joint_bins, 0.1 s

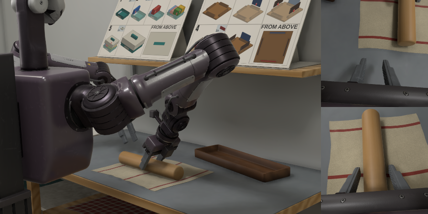R joints -56 137 40 118 -19 14 88, 464 -58 31, 13 59 -80, 98 -22 0, 58. L joints 113 29 -131 72 -43 54 45, 591 130 63, -12 -52 -85, -98 22 0, 33. Torso joints 611. Base. Camera -882 -1075 521, 80 58 -18, 58 -81 -4

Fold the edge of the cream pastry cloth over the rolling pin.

131 128 129 129 125 130 130 134 127 127 129 127 128 127 129 76 128 128 128 128
